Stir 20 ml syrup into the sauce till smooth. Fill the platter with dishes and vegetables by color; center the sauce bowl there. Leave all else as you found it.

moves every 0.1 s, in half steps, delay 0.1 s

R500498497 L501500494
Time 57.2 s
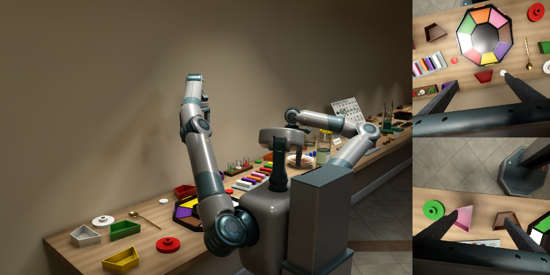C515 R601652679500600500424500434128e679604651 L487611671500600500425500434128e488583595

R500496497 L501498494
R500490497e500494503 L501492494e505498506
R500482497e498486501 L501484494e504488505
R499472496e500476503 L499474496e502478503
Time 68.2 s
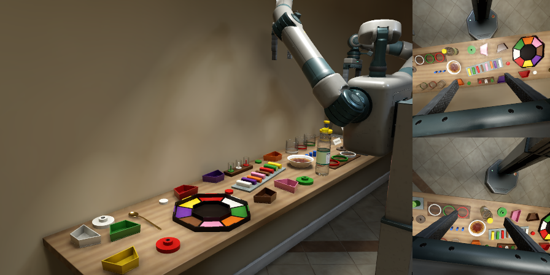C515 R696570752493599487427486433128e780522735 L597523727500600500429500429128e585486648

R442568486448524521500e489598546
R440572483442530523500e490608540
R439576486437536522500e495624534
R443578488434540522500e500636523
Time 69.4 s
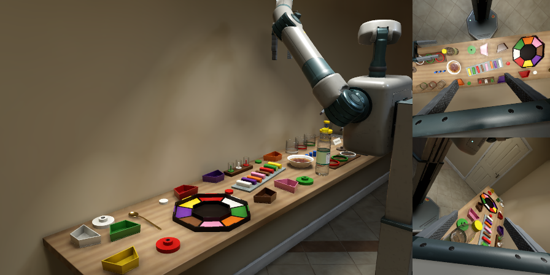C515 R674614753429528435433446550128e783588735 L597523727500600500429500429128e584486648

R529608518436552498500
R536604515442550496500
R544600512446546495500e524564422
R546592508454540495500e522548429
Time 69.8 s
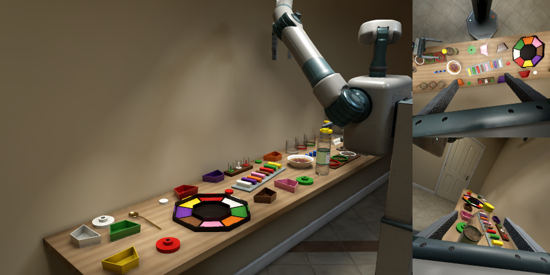C515 R679632757412507453453472584128e787603720 L597523727500600500429500429128e584486648

R545582504459534496500
R540566500466528495500
R532550499475522496500
R522532499485514496500
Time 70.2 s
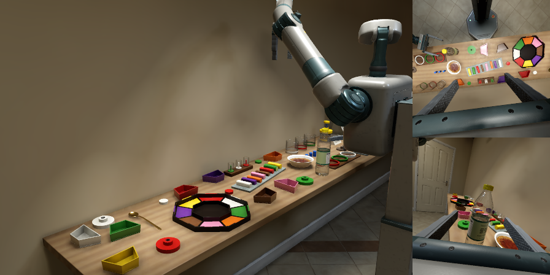C515 R687646758404500471471495595128e790609710 L597523727500600500429500429128e584486648

R512516496493508498500
R505506496
hold
R500498497500500500500
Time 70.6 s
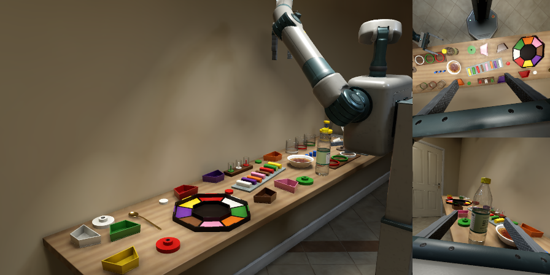C515 R689649758403500475475500597128e791610708 L597523727500600500429500429128e584486648

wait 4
R499496496
R498494494
hold
hold
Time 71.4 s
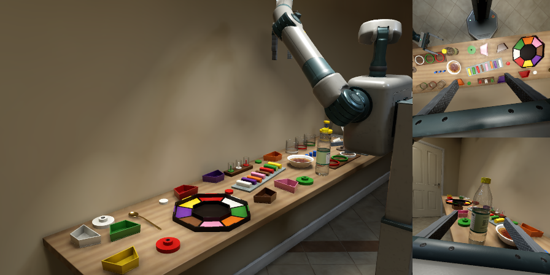C515 R689649758403500475475500597128e791610708 L597523727500600500429500429128e584486648

hold
L500514497500524500460
L502530499500552500460
R500498497 L503552500500584500460e469528508
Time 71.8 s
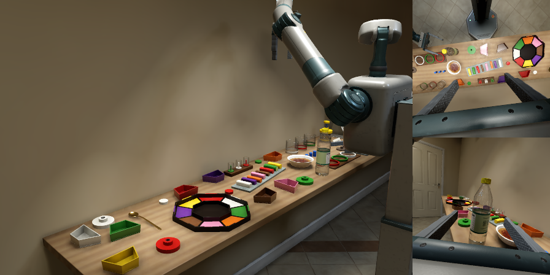C515 R689649757403500475475500597128e791609708 L597524727500600500425500434110e583487648

L501566502500606500465e460536510
L502574503500620500500e457544512
L505576504500626500500e456552518
L505576504500628500500e458556521
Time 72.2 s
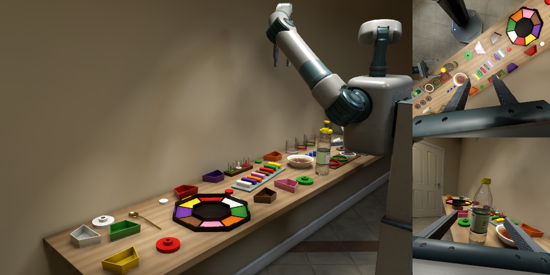C515 R689649757403500475475500597128e791610708 L598535728500600500401500489060e575493650

L505576504500628500500e461558522
L505578504500628500500e463560520
L505578504499628498500e467564522
L505578504499628498500e469568526
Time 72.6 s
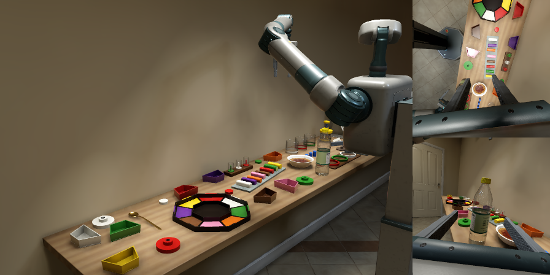C515 R689649757403500475475500597128e791610708 L599548729499600500419500559060e568503652

L505576504500628500500e472568526
L504578505502628499500e474564522
L504576505502628499500
L505576504500628500500
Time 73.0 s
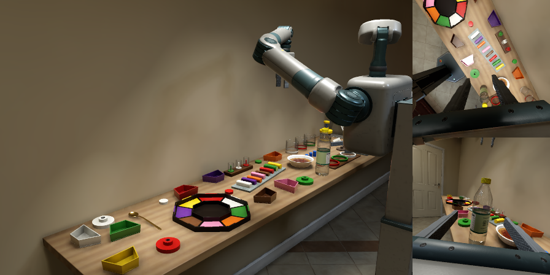C515 R689649757403500475475500597128e791610708 L599562731500600500481500598060e563514656

L505576504500628500500
L505578504500630500500e486566521
L504578505500630500500e489562518
L504578505500628500500e490562517
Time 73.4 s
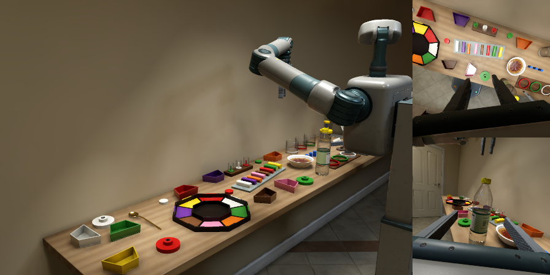C515 R689649757403500475475500597128e791609708 L600575732500600500553500585060e560525659

L505578504500628500500e492566516
L505576504502628499500e493566518
L505574504502624499500e494564515
L502562503500606500500e498550511
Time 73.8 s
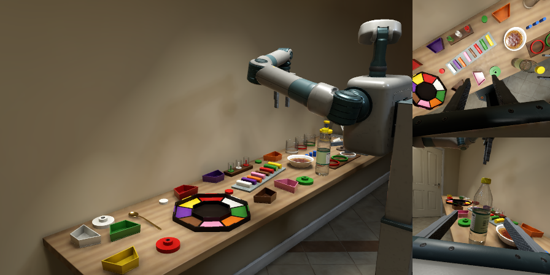C515 R689649757403500475475500597128e791610708 L601588734500600500597500526060e558536661

L503550500500582500500
L502530499500550500500
hold
hold
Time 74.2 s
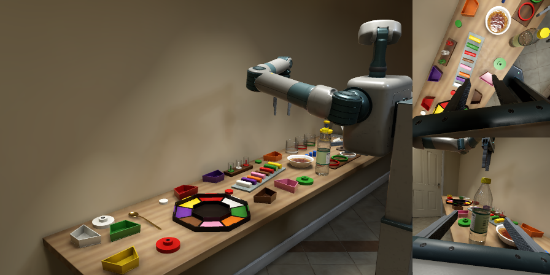C515 R689649757403500475475500597128e792610708 L601597734500600500598500481060e557541662

L500498497500502500500
hold
hold
hold
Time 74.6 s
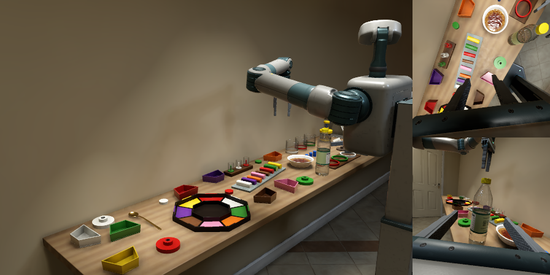C515 R689649757403500475475500597128e791610708 L601597735500600500598500479060e558541662

hold
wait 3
R485498494
R467500492
R443502488 L498498497
